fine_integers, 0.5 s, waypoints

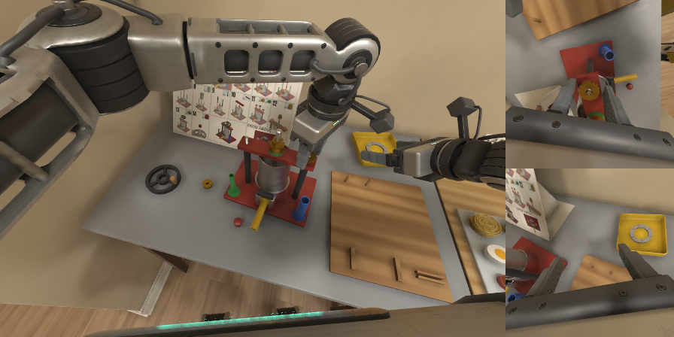R 402 -332 177, 73 17 -66, 24 -97 0, 89. L 380 -144 199, 0 0 -100, -65 76 0, 44. Base. Head -4 54. Camera 113 -5 528, 59 -4 -81, -7 -100 0
40180,-33198,17688,-27577,-3315,-12530,8948,38002,-14407,19920,-10877,29440,-24,4426,0,0,0,-692,9360

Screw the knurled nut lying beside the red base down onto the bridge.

40184,-33267,17765,-27551,-3384,-12499,8948,38002,-14407,19920,-25577,18180,39,4426,-9,4,-1,-698,9356
